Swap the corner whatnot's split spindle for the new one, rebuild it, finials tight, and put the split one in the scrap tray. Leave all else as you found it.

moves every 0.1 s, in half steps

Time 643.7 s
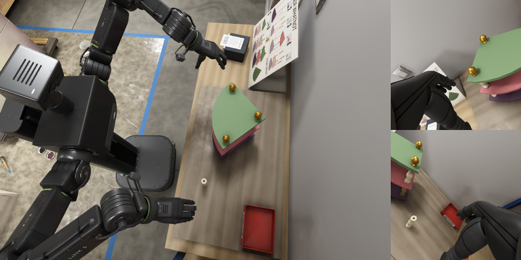C570 R476659249500600500600500496081t513490603i518589604m503590605r489590602l476588586e389622209 L504659371500600500400500503081t513510603i518411604m503410605r489410602l476412586e428623427

R498498500 L498498500
R498496500 L498496500
R498490500e502490501 L498488500e502490500
R496478501e502478501 L498478500e502480500
R496466501e502464500 L496466501e502466500
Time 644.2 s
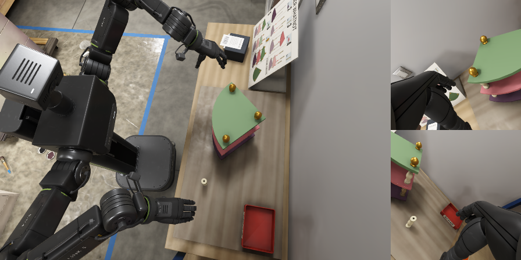C570 R476658249500600500600500496081t513490603i518589604m503590605r489590602l476588586e389621209 L504658371500600500400500503081t513510603i518411604m503410605r489410602l476412586e428621427

R496452501e502452500 L496454501e502454500
R498442500e502444501 L497442503e500444500
R498430500e503438503 L499430502e501440498
R498430500e501436504 L499430502e501440498
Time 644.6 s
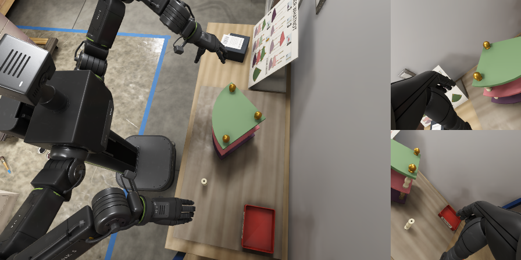C570 R476649249500600500600500496081t513490603i518589604m503590605r489590602l476588586e389613209 L504649371500600500400500503081t513510603i518411604m503410605r489410602l476412586e428613427

R497432503e501438504 L498432500e501440498
R497440503e502440501 L496442501e501442498
R498440500e502440501 L496440501e501442498
R498444500e502442501 L498442500e502442500
